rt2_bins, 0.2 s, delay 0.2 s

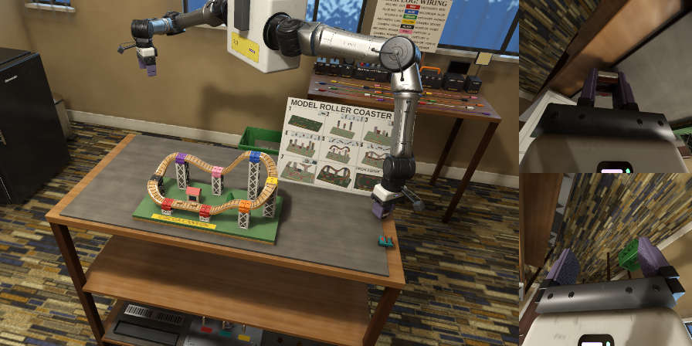R 386 -339 208, 0 0 -100, 0 -100 0, 94. L -2 742 31, 3 -1 -100, 99 -11 3, 27. Base. Camera 851 1215 782, -48 -66 -58, -83 55 6

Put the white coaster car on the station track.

0 128 128 128 128 128 128 0 156 113 146 128 128 100 254 128 128 128
